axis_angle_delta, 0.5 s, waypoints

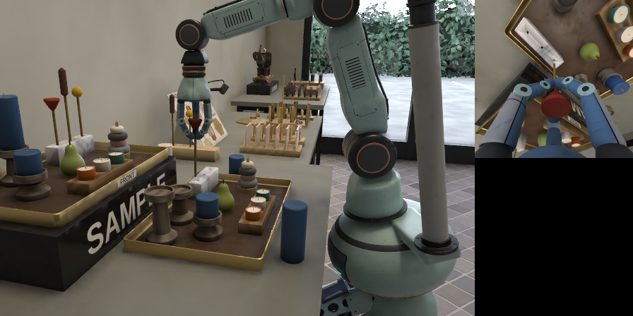R 418 -69 190, 0 2 -100, 5 100 2, 2, tips 0 -6 146, 9 5 147, -9 5 146. Base. Camera 391 941 428, -8 -95 -29, -100 8 1

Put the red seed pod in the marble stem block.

position: -0.5 -0.3 -0.9; gripper: 0.0; thumb: 0.0 0.4 -0.2; index: -0.7 -0.3 -0.4; middle: 0.8 -0.3 -0.4
base: 0.0 0.0 0.0
